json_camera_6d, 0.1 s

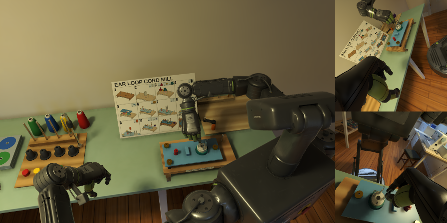R 136 122 1059, 27 72 64, -3 67 -74, 0, tips 15 39 124, 17 51 126, 6 45 62, -10 43 56, -22 42 51. L -230 263 840, 4 71 71, -61 58 -54, 25, tips 15 -19 125, 15 -74 125, 7 -44 74, -10 -40 66, -21 -39 60. Base. Camera 1770, -3 -70 -71
{"right": {"position": [0.136, 0.122, 1.059], "rotation": [0.962, -0.183, -0.201, -0.028, 0.670, -0.742], "gripper": 0.000, "thumb": [0.015, 0.039, 0.124], "index": [0.017, 0.051, 0.126], "middle": [0.006, 0.045, 0.062], "ring": [-0.010, 0.043, 0.056], "little": [-0.022, 0.042, 0.051]}, "left": {"position": [-0.230, 0.263, 0.840], "rotation": [0.794, 0.407, -0.452, -0.607, 0.580, -0.544], "gripper": 0.025, "thumb": [0.015, -0.019, 0.125], "index": [0.015, -0.074, 0.125], "middle": [0.007, -0.044, 0.074], "ring": [-0.010, -0.040, 0.066], "little": [-0.021, -0.039, 0.060]}, "base": [0.000, 0.000, 0.000]}

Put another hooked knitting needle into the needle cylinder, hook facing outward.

{"right": {"position": [0.136, 0.123, 1.061], "rotation": [0.963, -0.182, -0.201, -0.028, 0.669, -0.742], "gripper": 0.000, "thumb": [0.019, 0.051, 0.120], "index": [0.019, 0.041, 0.122], "middle": [0.006, 0.045, 0.063], "ring": [-0.010, 0.044, 0.056], "little": [-0.021, 0.042, 0.051]}, "left": {"position": [-0.230, 0.263, 0.840], "rotation": [0.794, 0.406, -0.452, -0.607, 0.579, -0.544], "gripper": 0.025, "thumb": [0.015, -0.019, 0.124], "index": [0.015, -0.074, 0.125], "middle": [0.007, -0.044, 0.074], "ring": [-0.010, -0.040, 0.065], "little": [-0.022, -0.039, 0.059]}, "base": [0.000, 0.000, 0.000]}
